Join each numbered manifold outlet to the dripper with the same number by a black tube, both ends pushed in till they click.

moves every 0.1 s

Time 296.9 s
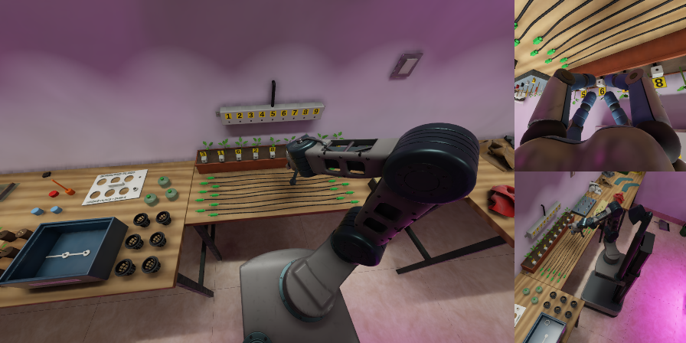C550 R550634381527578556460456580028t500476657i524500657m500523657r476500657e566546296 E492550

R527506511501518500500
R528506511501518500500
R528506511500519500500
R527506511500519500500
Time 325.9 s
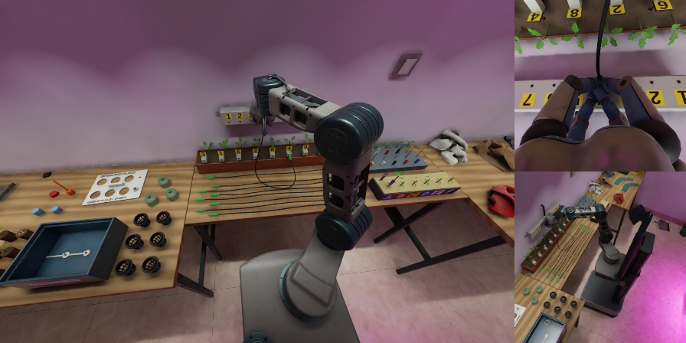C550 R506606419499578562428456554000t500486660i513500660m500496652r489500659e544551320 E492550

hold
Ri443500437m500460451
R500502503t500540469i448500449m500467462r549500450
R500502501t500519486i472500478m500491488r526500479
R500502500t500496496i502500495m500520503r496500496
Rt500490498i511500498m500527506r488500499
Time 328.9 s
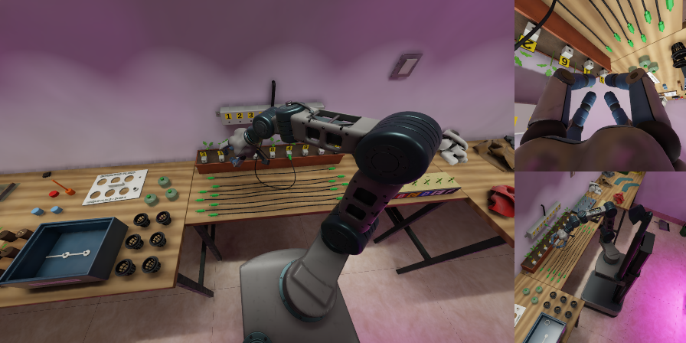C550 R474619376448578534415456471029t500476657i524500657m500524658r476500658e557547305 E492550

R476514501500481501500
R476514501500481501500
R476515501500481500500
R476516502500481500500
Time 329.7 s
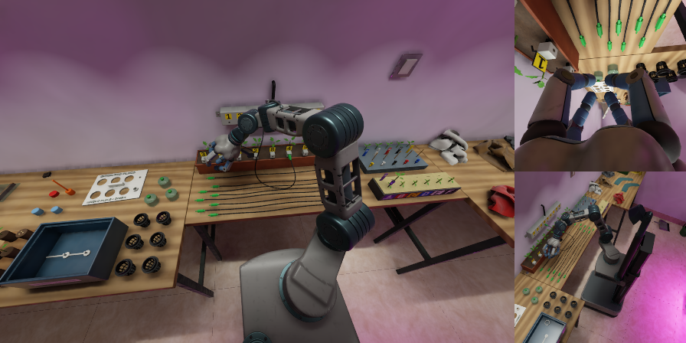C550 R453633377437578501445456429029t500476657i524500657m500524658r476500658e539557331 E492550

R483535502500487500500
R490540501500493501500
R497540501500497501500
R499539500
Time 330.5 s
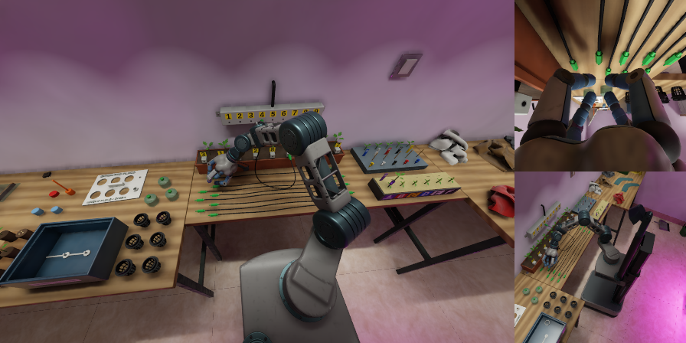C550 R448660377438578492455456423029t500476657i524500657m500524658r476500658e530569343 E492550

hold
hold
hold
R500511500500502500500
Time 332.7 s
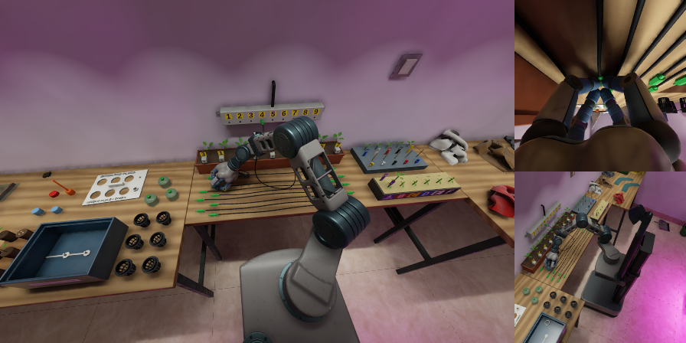C550 R448672377437578494452456425005t500487659i517500659m500512658r488500658e527575346 E492550

Rt500506498i491500498m500494499r506500499
Rt500504498i490500498
Rt500506497i491500497m500496498r505500498
Rt500522487i471500481m500473482r527500482
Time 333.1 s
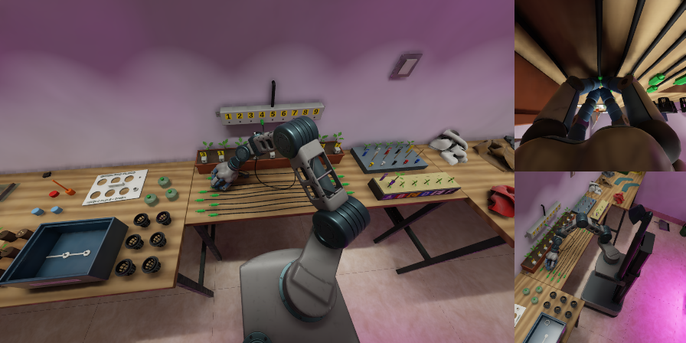C550 R448672377437578494452456425005t500487660i516500661m500511659r489500659e527574346 E492550

Rt500537474i452500459m500455460r546500460
Rt500545460i444500437m500446438r554500438
Rt500545461i444500439m500448440r553500439
Rt500543464i446500443m500450445r551500444
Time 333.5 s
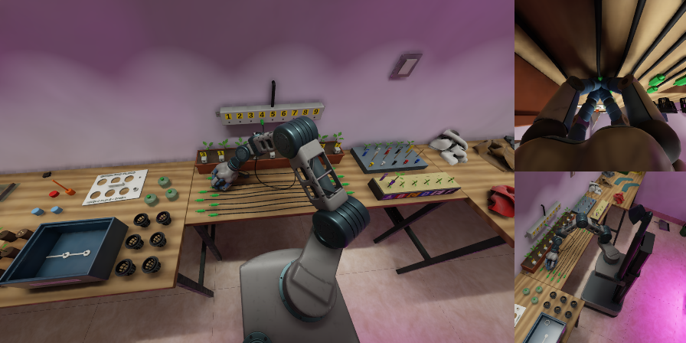C550 R448672377437578494452456425000t500488660i514500659m500507657r491500658e527575346 E492550

Rt500539470i450500453m500455455r548500454
Rt500535475i455500462m500460464r543500463
Rt500530480i461500470m500465472r537500471
Rt500526484i466500476m500470478r532500477
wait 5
Rt500528482i463500474m500467475r535500474
R500495500t500530480i461500471m500465472r537500471
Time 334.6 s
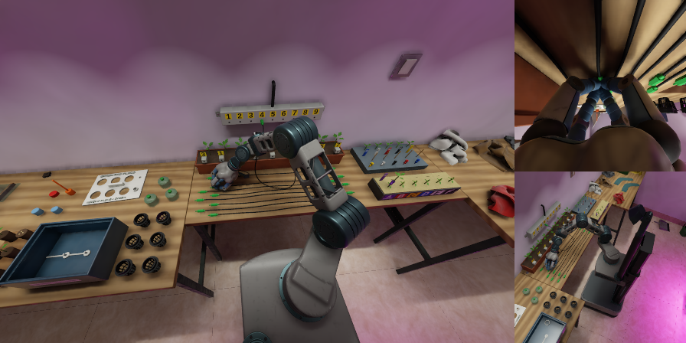C550 R448672377438578494452456425000t500488660i514500659m500507658r491500658e527575346 E492550

R500484500t500534476i456500464m500460465r542500464
R501470500500501500500t500529481i462500472m500466473r536500472
R502460499500502500500t500526484i466500477m500470478r532500477
R507460498500506500500
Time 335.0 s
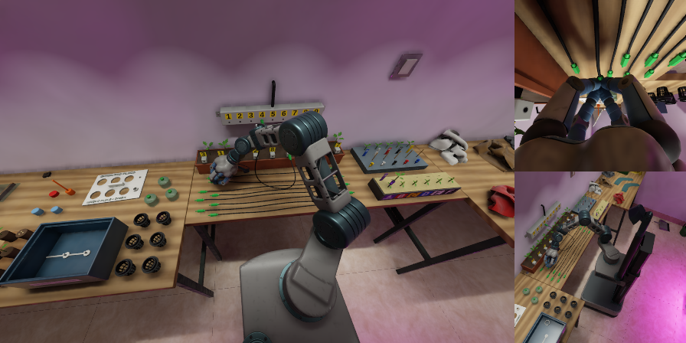C550 R449659377437578496450456426000t500488660i514500659m500507658r491500659e530568342 E492550

R515468495500513500500t500528482i463500474m500467475r535500474
R521477493500517499500
R522482492499519499500t500530480i461500471m500465472r537500471e522481467
R521486493499519499500t500534476i456500464m500460465r542500464
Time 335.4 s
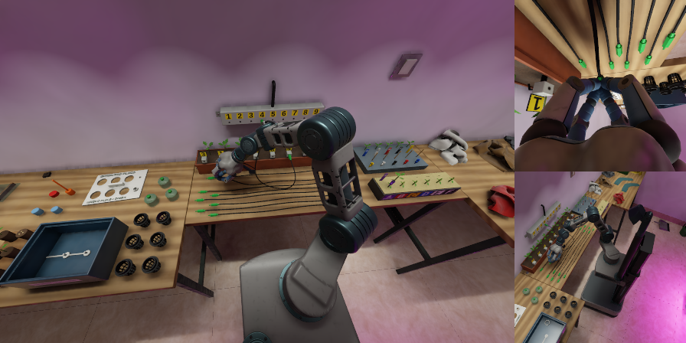C550 R457650375439578511432456441000t500488660i514500659m500507658r491500658e539559329 E492550

R522487493500519499500t500537472i452500457m500456458r546500457
R521488493500518499500t500540468i448500450m500453452r549500450
R521488494500518499500t500543464i446500443m500450445r552500443
R521489495500519499500t500544461i445500439m500449441r553500439
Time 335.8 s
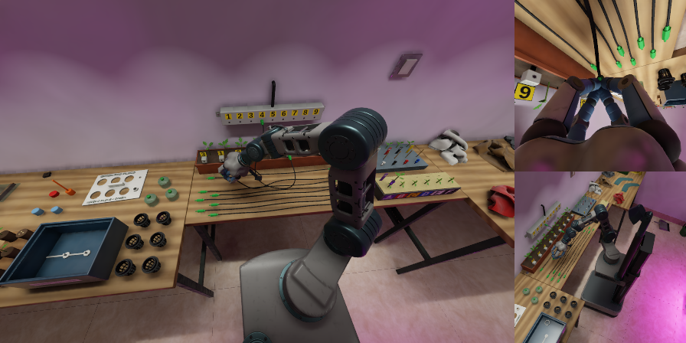C550 R467644372445579528418456462000t500488660i514500659m500506657r491500658e546552317 E492550

R520490496500519499500
R520491497499519499500
R521492498499519499500
R521493499500519499500
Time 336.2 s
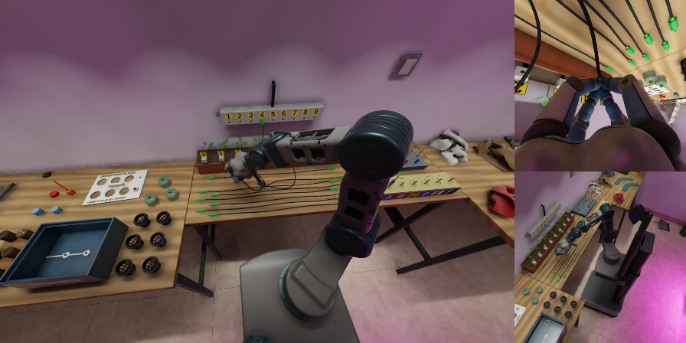C550 R476640372455579541411456487000t500488659i514500659m500506657r491500658e551549308 E492550

R520494500500519499500
R520495501499518499500
R520496503499518499500
R520498504500519499500t500543464i446500444m500451446r552500444
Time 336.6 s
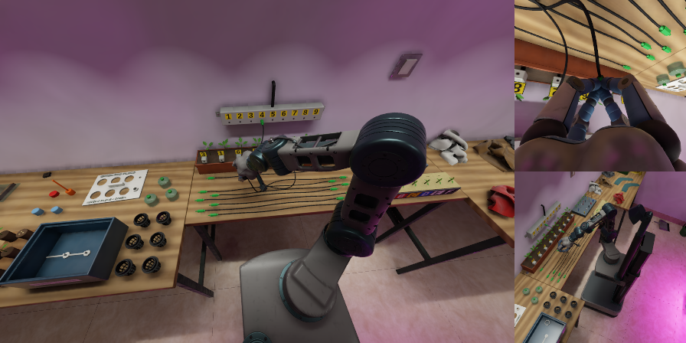C550 R485638373468580551411457512000t500488659i514500659m500506657r491500658e554547304 E492550

R519499504500519499500t500539470i450500453m500455455r548500453
R519499505499519499500t500537473i452500458m500457460r546500458
R519499506499519499500t500532478i458500467m500463469r540500467
R519499506500519499500t500528482i463500474m500468476r535500474
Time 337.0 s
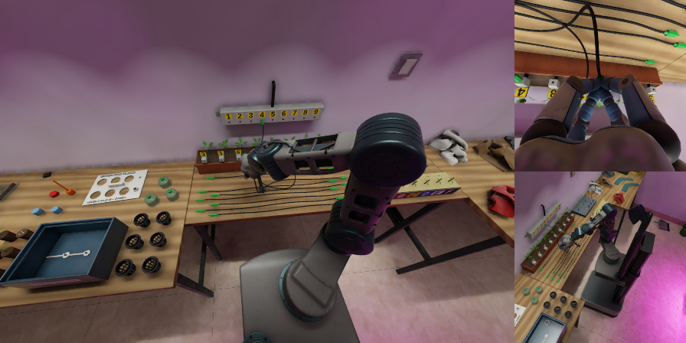C550 R494638375485581557417458537000t500488660i514500659m500507657r491500659e553547304 E492550

R519499506500519499500t500526484i466500477m500471479r532500477
R517505512500517500500
R512517522500513500500m500470478
R506523529500508499500
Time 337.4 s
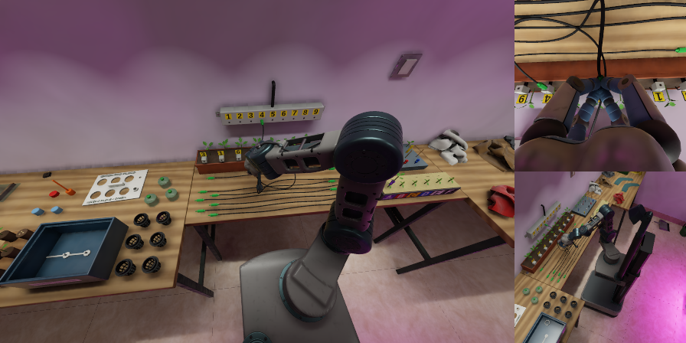C550 R501642382498581559428458555000t500488660i514500659m500507658r490500659e548549307 E492550

R500521530t500528482i463500474m500468475r535500474
R498515526t500532478i458500467m500463469r540500467
R498508521t500535474i454500460m500458462r544500460
R498503514t500539470i450500454m500455455r548500453
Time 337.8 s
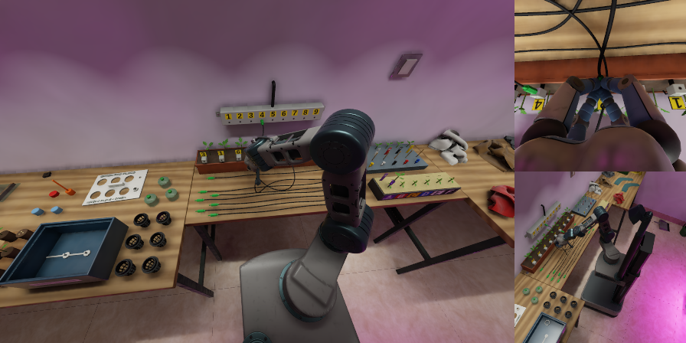C550 R500648392499581559428459556000t500488660i514500659m500506657r491500659e540552314 E492550

R499500507m500455456r548500454
Rt500534476i455500463m500461465r543500463
Rt500529481i462500472m500467474r536500472
Rt500526484i466500477m500471479r532500477
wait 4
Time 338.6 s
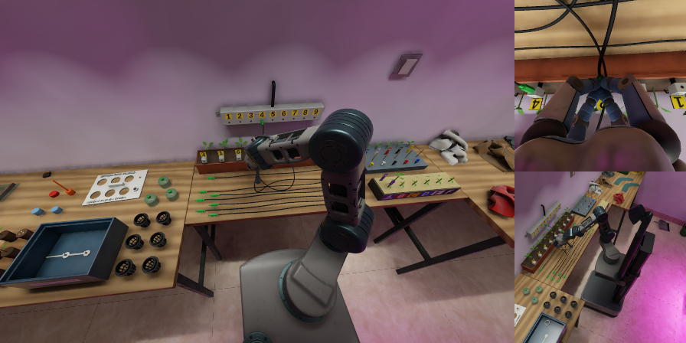C550 R500648393499581559428458556000t500488660i514500659m500507658r490500659e540552315 E492550

R500500502
R500499504
R499499505e500504501
R499500505
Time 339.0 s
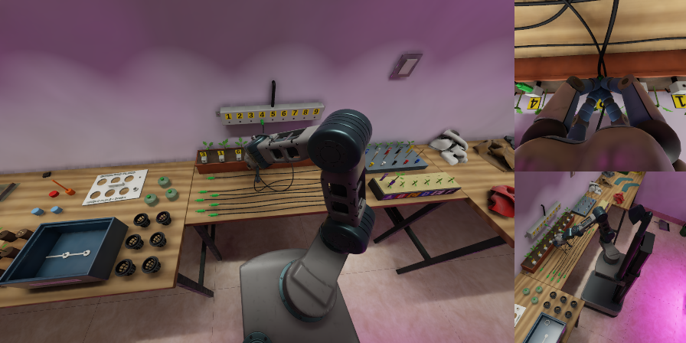C550 R500647395499581559428459556000t500488660i514500659m500507658r490500659e540553316 E492550

R500500505
R500499506
R499500506
R500500506
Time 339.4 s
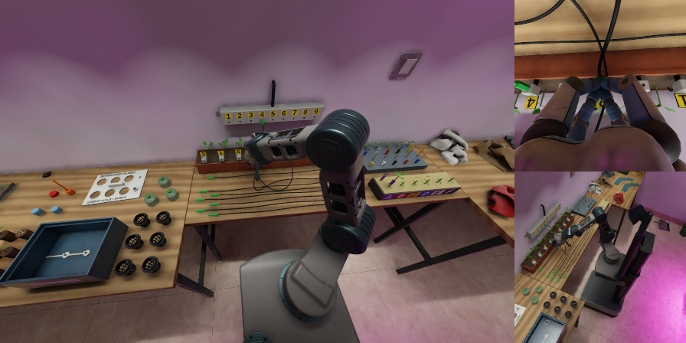C550 R500647397499581559428459556000t500488660i514500659m500507658r490500659e539553317 E492550

R500500506
R499499507500500501500t500528482i463500473m500468475r535500473
R499499509t500532478i458500467m500463469r540500467
R499499509t500536474i454500460m500459462r545500460
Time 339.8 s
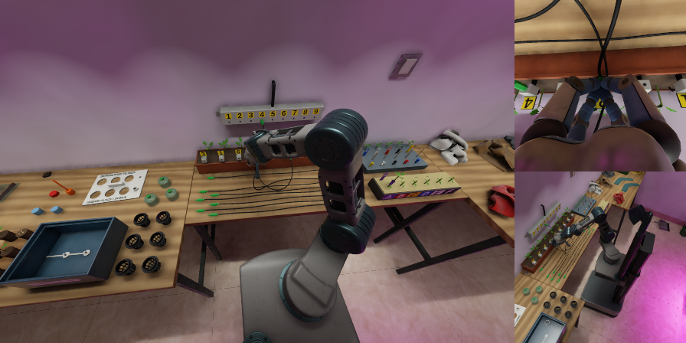C550 R500647399499582558428459556000t500488660i514500659m500506657r490500659e539554319 E492550

R500500500500500500500t500540468i448500450m500453452r550500450
R500500500501500500500t500542466i447500447m500452449r551500446
hold
hold
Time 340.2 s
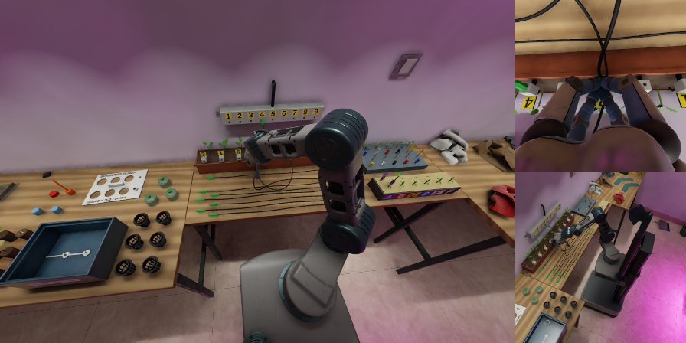C550 R500647399499581558428459556000t500488660i514500659m500506657r491500659e539554318 E492550

hold
hold
R500499501501500501500t500544461i445500439m500451442r554500439
R500499502503501501500
R499499503506500501500
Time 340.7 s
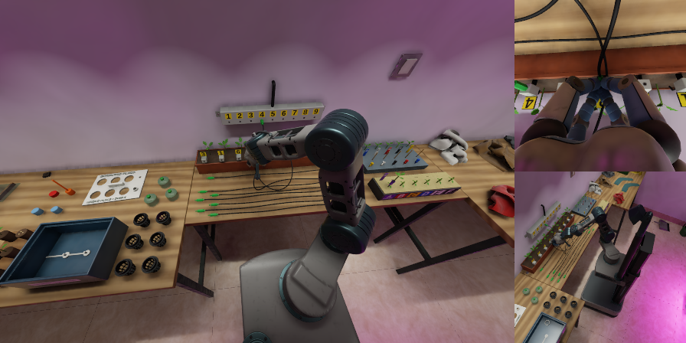C550 R500647398499580560428457555000t500488660i514500659m500505657r491500659e539554318 E492550

R499499505507500501500m500451443
R499498507507500501500
R499498509508500501500
R499499510508500501500
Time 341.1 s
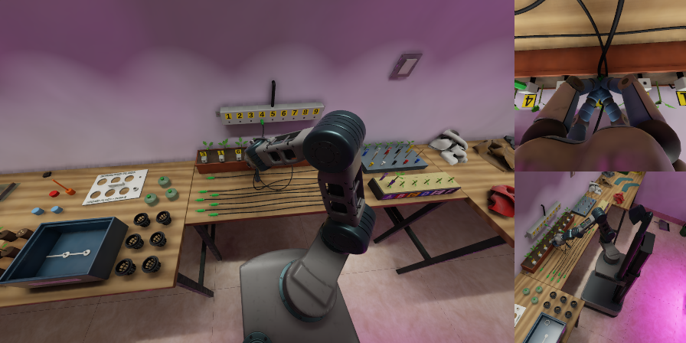C550 R500647400498575567428452551000t500488660i514500659m500505657r491500659e538554318 E492550

R499499511
R499499511
R499498513
R499498514503501501500
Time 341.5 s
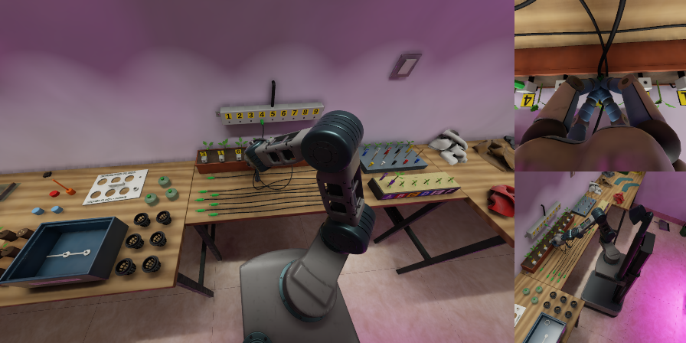C549 R499647400498574567428453551000t500488659i514500659m500505657r491500659e537554318 E492550

hold
R499499514
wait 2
R499499513t500541466i448500447m500454450r550500446
R500499512t500522483i467500474m500475477r530500474
R500499511t500498496i497500494m500506497r499500495
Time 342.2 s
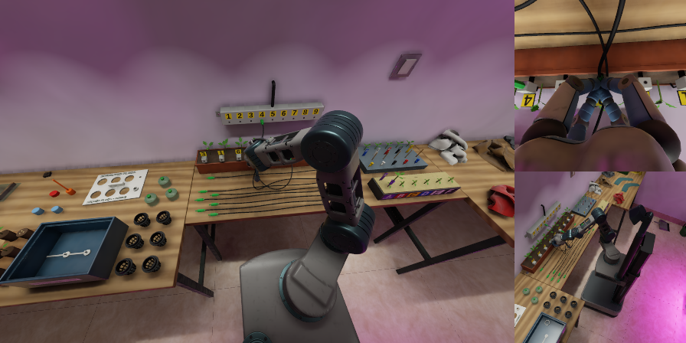C549 R499647400498574567428452551000t500488659i514500659m500505656r490500658e537554318 E492550

R500499510t500489498i509500498m500518501r486500499
Rt500488499i510500499m500518502
R501498501t500488501i511500501m500520504
R502492494t500495501m500516504
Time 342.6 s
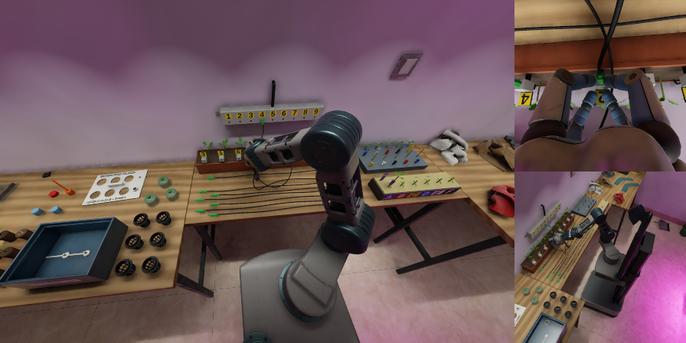C550 R499647402498573569429450550026t500476657i523500657m500521656r478500657e537555318 E492550

R502484485t500500501i502500500m500504501
R503479475t500502500i499500500
R503477467t500502500i498500500m500497500
R505475460
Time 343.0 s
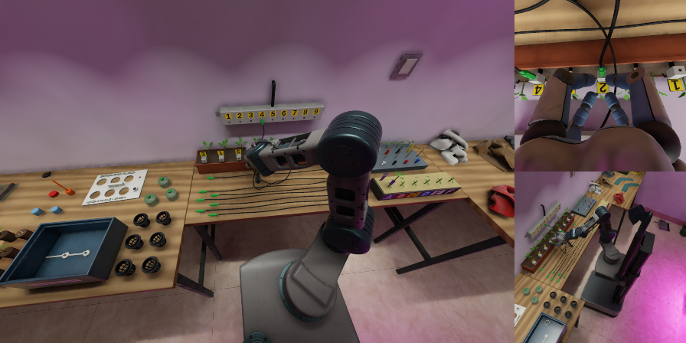C550 R500639392497572569429450550030t500476658i525500657m500525657r476500658e544550310 E492550

R509474457500502500500m500498500
R519476461500506500500
R531480469499511500500
R540487483499516500500
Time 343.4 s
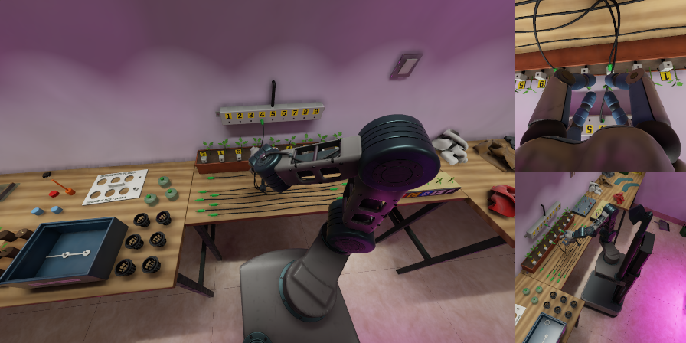C550 R508629376502572569434449555028t500476658i524500657m500523657r476500657e556547301 E492550

R546493495499519500500m500501500
R548496502498520500500
R548497504498520500500
R548497504499519500500
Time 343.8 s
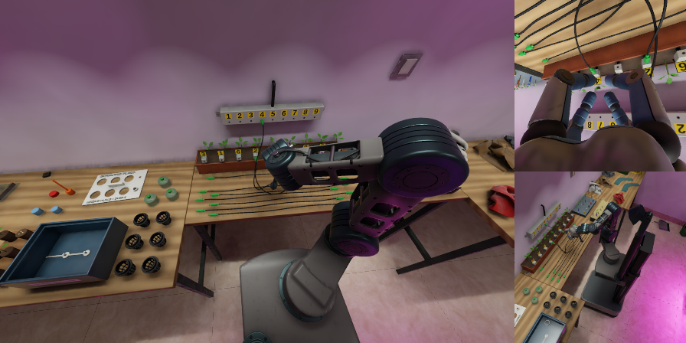C550 R529626375521574565452450572029t500476658i524500657m500524657r476500657e562546298 E492550

R548498504500519500500
R548499505499520501500
R547499506499520501500
R547499506499519501500
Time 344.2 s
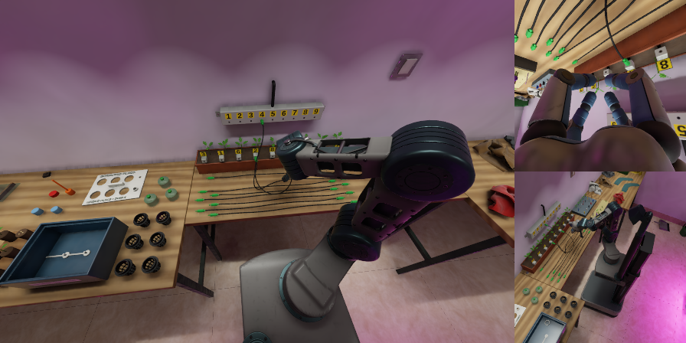C550 R550626377537575555475451583029t500476658i524500657m500524657r476500657e564546297 E492550

R547499506500519501500
R547500507500519500500
R547501509499519500500
R547503511499519501500
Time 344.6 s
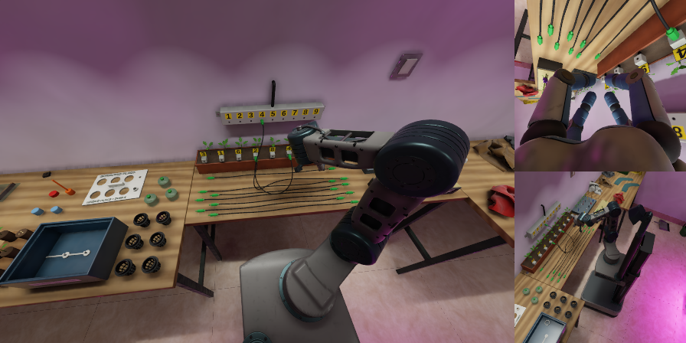C550 R571626379550576542500452587029t500476658i524500657m500524657r476500657e563547299 E492550

R547505513500519501500
R546508516500519500500
R546510519500518501500e499512532
R546512521500518501500e502516536
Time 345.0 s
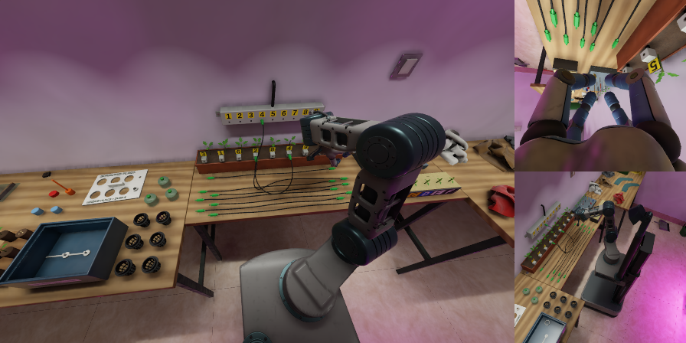C550 R591629386558577526526453584029t500476658i524500657m500524657r476500657e562550310 E492550

R546515521500518501500
R539522521500516500500
R532529519501513500500
R522535512501509500500
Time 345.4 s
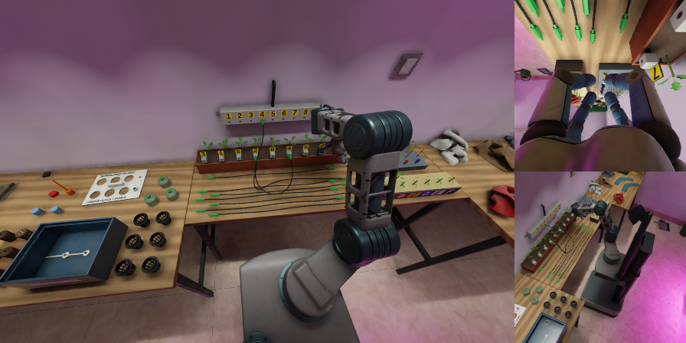C550 R609638393562578510546454576029t500476658i524500657m500524657r476500657e564558327 E492550

R511539508501505500500
R502539505
R499537503
R499529501
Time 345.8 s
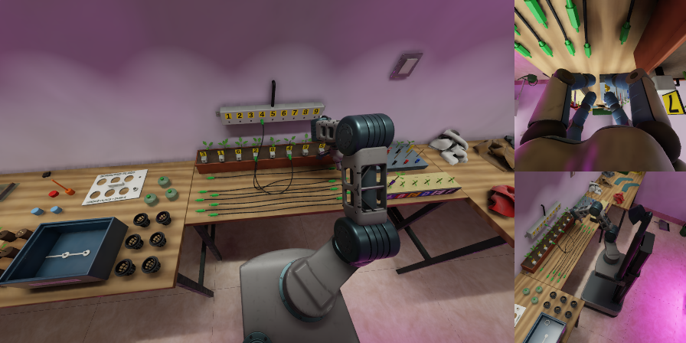C550 R612654396562578508550453573029t500476658i524500657m500524657r476500657e564565336 E492550

R498521500
R499511500
hold
hold
